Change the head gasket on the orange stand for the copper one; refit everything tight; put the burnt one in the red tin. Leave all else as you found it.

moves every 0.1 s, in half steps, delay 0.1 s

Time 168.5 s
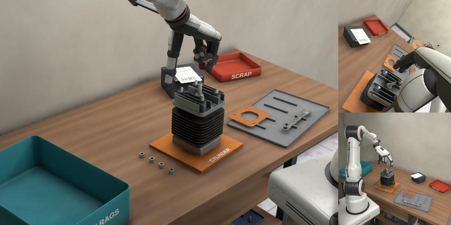C529 R520662597499600499568501574130t521490677i534642678m509642678r486557594l470556584e595566535

R534498510
R522498509
R515498506500500498500
hold
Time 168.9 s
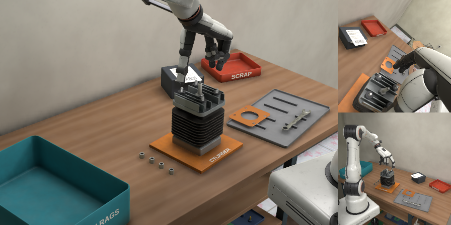C529 R525662599499600500567501574130t521490677i534642678m509642678r486557594l470556584e599565534

hold
hold
R502508500
R502516500
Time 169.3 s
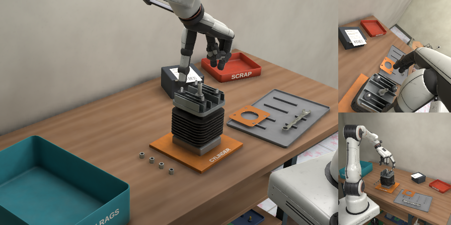C529 R526662599500600499567501574130t521490677i534642678m509642678r486557594l470556584e599565534

R504530501
R504542501
R504548501
R502548500
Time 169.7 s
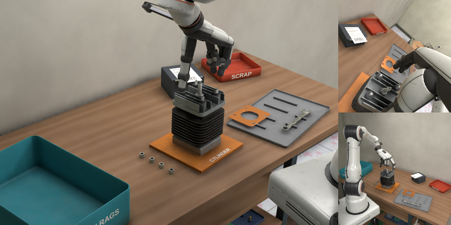C529 R526668599500600499567501574130t521490677i534642678m509642678r486557594l470556584e597565535

R502540500
R502534500t500502500i500498500m500498500
R502524500t500504500i500496500m500496500
R502514500
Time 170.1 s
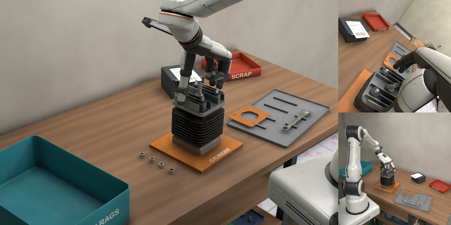C529 R526678599500600499567500574127t521492677i534640678m509641678r486557594l470556584e593567537

Rt500503500i500497500m500496500
R504500501t500503500i500497500m500496500
Rt500503500i500497500m500496500
R502500500t500503500i500497500m500496500
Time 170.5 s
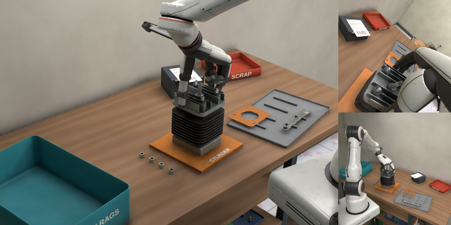C529 R526680599500600499567500574119t522496677i534636679m509636678r486557594l470556584e593567537

R502500500502500500500t500503500i500497500m500496500
R502498500t500503500i500497500m500496500
Rt500503500i500497500m500496500
Rt500503500i500502500m500501500
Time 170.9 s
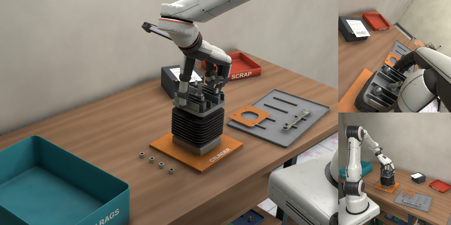C529 R526680599500600500567500574110t522501677i534633678m509633678r486557594l470556584e592567537

hold
Ri500499500m500498499
Rt500509501i500494500m500493499r500500496l500501497
R504496499t500517501i499490501m500490500l501500496
R504490499t500518501m500491500r500500496l501501496
R502480500t500518501i499491501m500490500r500500496l501501496
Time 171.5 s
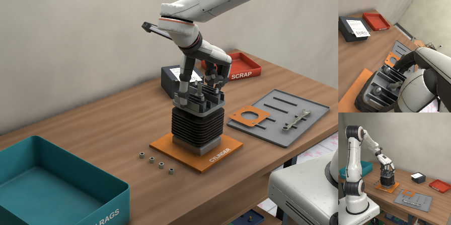C529 R526680599500600500567500574107t522503677i533631679m509631678r486557590l470556581e592567537

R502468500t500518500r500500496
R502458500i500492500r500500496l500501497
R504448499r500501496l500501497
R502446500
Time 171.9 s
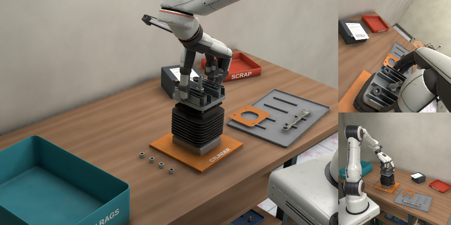C529 R526672599500600500567500574106t522503677i534631678m509631678r486557585l470558577e596566535

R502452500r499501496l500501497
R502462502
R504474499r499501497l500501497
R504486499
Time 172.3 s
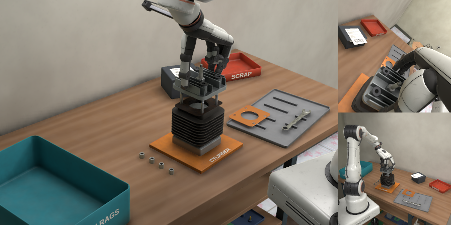C529 R526664599500600500567500574106t521503677i534631678m509631678r486558581l469559574e598565534

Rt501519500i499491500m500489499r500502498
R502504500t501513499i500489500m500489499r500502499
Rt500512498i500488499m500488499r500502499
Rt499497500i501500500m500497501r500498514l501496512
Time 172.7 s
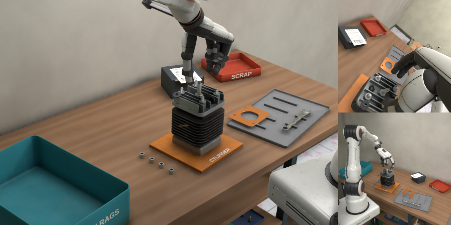C529 R526664599500600500567500574071t522525677i533618679m509616677r486560580l469559572e598565534

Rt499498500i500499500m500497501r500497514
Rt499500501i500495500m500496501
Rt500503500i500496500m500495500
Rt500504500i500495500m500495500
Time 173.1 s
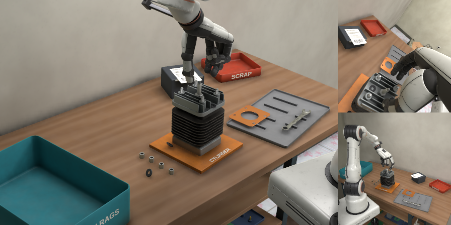C529 R526664599500600500567500574063t521526677i533612678m509610678r486557593l470555584e598565534

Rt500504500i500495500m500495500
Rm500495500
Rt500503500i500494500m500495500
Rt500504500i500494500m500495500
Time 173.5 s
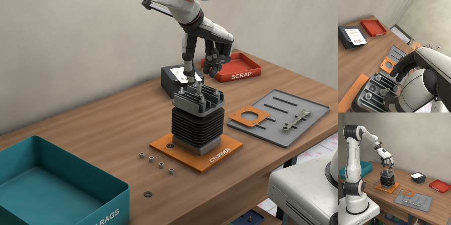C529 R526664599500600500567500574053t521531677i533606678m509603678r486557594l470555584e598565534

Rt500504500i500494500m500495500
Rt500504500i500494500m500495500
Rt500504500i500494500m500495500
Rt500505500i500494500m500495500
